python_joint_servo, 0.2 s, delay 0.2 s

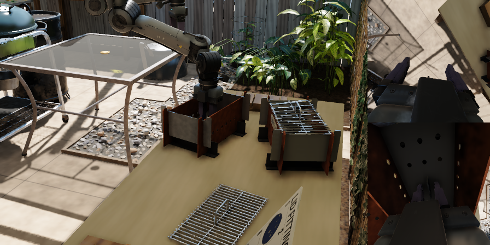R joints 14 -10 40 69 46 -67 63, 383 -419 77, 0 0 -100, -58 82 0, 30. L joints 7 -2 -18 99 0 -107 18, 450 111 276, 0 0 -100, 0 -100 0, 94. Torso joints 678. Base. Camera -159 -1671 661, 31 86 -40, 94 -34 0
right.servo_j([0.249, -0.169, 0.700, 1.203, 0.809, -1.172, 1.093])
right.gripper.move(0.030)
left.servo_j([0.130, -0.041, -0.318, 1.732, 0.005, -1.868, 0.316])
left.gripper.move(0.094)
torso.move(0.678)
base.move(0.000, 0.000, 0.000)

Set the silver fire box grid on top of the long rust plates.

right.servo_j([0.168, -0.102, 0.554, 1.374, 0.976, -1.350, 1.022])
left.servo_j([0.130, -0.042, -0.319, 1.731, 0.005, -1.867, 0.317])
